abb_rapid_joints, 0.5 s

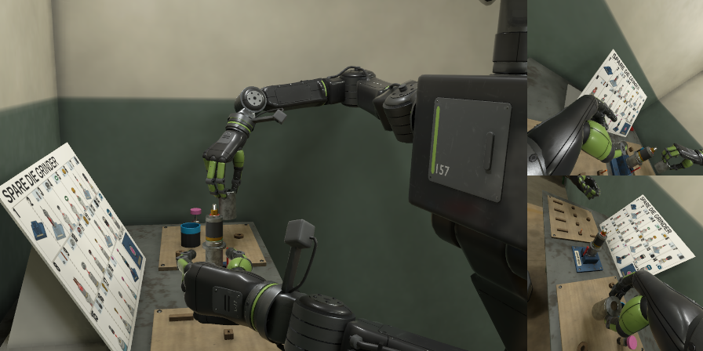R joints 60 105 -67 108 118 -52 -39, 357 -459 145, -1 0 -100, 82 57 -1, 32, tips 14 23 124, 24 69 125, 7 70 125, -10 43 56, -22 42 51. L joints 37 34 -52 96 123 -19 17, 498 -26 162, -18 -98 0, -98 18 0, 25, tips 15 -19 124, 15 -74 125, 7 -43 74, -10 -40 66, -21 -39 59. Torso joints 442. Base. Camera 651 616 415, -33 -92 -20, -94 33 2
T_ROB_R: MoveAbsJ [60.1,104.7,-66.5,107.9,117.6,-52.4,-39.0], vmax, fine, tool0;
T_ROB_R: g_MoveTo 31.8;
T_ROB_R: Set_thumb [13.9,22.5,124.1];
T_ROB_R: Set_index [23.7,68.5,125.5];
T_ROB_R: Set_middle [6.9,70.1,125.4];
T_ROB_R: Set_ring [-9.7,42.5,55.6];
T_ROB_R: Set_little [-22.1,42.0,50.6];
T_ROB_L: MoveAbsJ [37.4,34.2,-52.0,96.4,123.4,-18.8,16.8], vmax, fine, tool0;
T_ROB_L: g_MoveTo 24.6;
T_ROB_L: Set_thumb [15.0,-19.2,124.3];
T_ROB_L: Set_index [14.8,-74.4,125.4];
T_ROB_L: Set_middle [6.6,-43.2,73.9];
T_ROB_L: Set_ring [-9.9,-39.9,65.9];
T_ROB_L: Set_little [-21.2,-39.4,59.1];
Set_torso [442.5];
Set_base [0.0,0.0,0.0];

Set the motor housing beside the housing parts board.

T_ROB_R: MoveAbsJ [57.1,103.4,-75.9,105.6,120.1,-42.3,-47.7], vmax, fine, tool0;
T_ROB_R: g_MoveTo 17.2;
T_ROB_R: Set_thumb [15.8,44.5,118.2];
T_ROB_R: Set_index [22.8,56.4,121.8];
T_ROB_R: Set_middle [6.5,58.8,121.9];
T_ROB_R: Set_ring [-9.8,42.7,55.5];
T_ROB_R: Set_little [-21.8,42.1,50.4];
T_ROB_L: MoveAbsJ [37.4,34.3,-52.0,96.5,123.4,-18.8,16.8], vmax, fine, tool0;
T_ROB_L: g_MoveTo 24.4;
T_ROB_L: Set_thumb [14.9,-18.5,124.3];
T_ROB_L: Set_index [14.9,-75.0,125.6];
T_ROB_L: Set_middle [6.6,-43.2,74.0];
T_ROB_L: Set_ring [-9.9,-39.8,65.9];
T_ROB_L: Set_little [-20.9,-39.5,59.1];
